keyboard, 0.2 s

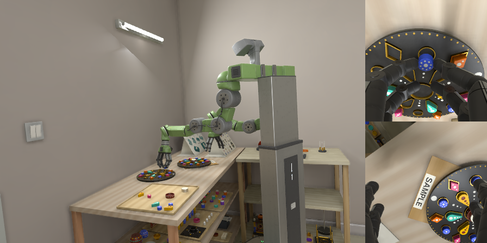R 225 379 1966, 0 100 0, -80 0 -60, 126, tips 18 -74 147, 18 74 147, -18 74 147, -18 -74 147. L -168 444 1787, -12 97 -19, 83 0 -55, 18, tips 18 16 147, 18 -18 147, -18 -16 146, -18 15 146. Base. Camera 497, -1 7 100, 100 7 0

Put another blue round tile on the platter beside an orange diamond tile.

L> f8 s1 x15 index 0 1 -1 middle 0 1 -1 ring 0 0 -1
